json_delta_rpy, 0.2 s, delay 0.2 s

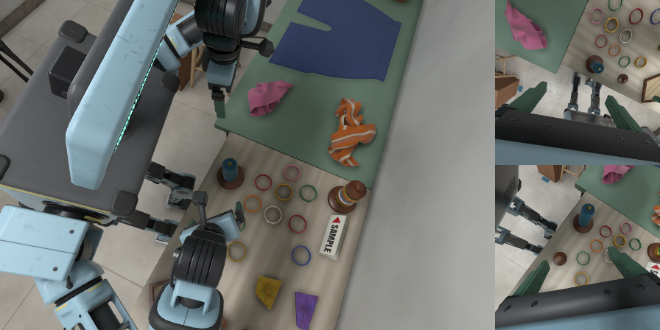R 359 -115 1020, -7 52 -85, 84 48 23, 110. L 331 157 1138, 0 0 -100, 0 -100 0, 110. Base. Camera 434 -230 1641, -4 39 -92, 98 18 4

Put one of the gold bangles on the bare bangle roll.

{"right": {"position": {"x": 14.8, "y": -20.3, "z": -25.0}, "rotation": {"roll": 1.9, "pitch": 4.0, "yaw": -11.6}}}
